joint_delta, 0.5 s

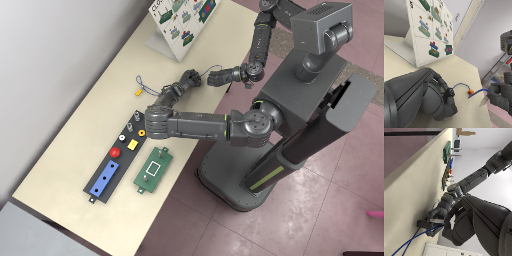R joints 64 33 -118 138 -25 -77 36, 356 1 85, 79 -5 -62, 18 97 16, 0, tips 13 33 91, 16 43 92, 6 38 53, -9 36 47, -18 35 43. L joints 79 33 -132 91 33 31 107, 398 0 28, -59 -70 -40, -78 63 5, 7, tips 15 -25 91, 15 -51 92, 5 -38 52, -9 -36 47, -18 -35 43. Torso joints 723. Base. Camera 80 643 1292, 15 -32 -94, -79 -60 8

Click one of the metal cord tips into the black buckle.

R348508576365199545414501t502506497i501494496m500500499r500500500l500500500 L498499499497500501501493t502481490i504518488m500500500r500500500l500500500 B500500500
